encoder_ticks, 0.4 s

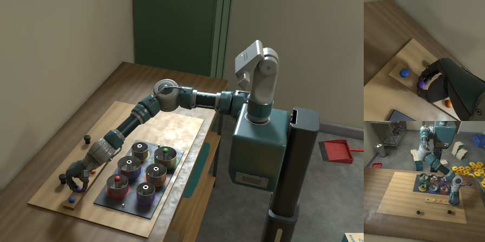R joints 90 0 -112 66 -119 58 -100, 656 134 39, 0 0 -100, 100 3 0, 16, tips 15 28 125, 24 60 126, 6 58 126, -10 40 66, -22 39 59. Torso joints 697. Base. Camera 20 1081 1135, 21 -79 -58, -96 -28 4
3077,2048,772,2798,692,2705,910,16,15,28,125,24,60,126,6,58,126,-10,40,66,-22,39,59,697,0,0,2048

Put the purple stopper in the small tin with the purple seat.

3103,2057,784,2819,711,2725,902,0,17,50,118,23,49,122,6,52,122,-10,40,63,-20,39,56,697,0,0,2048
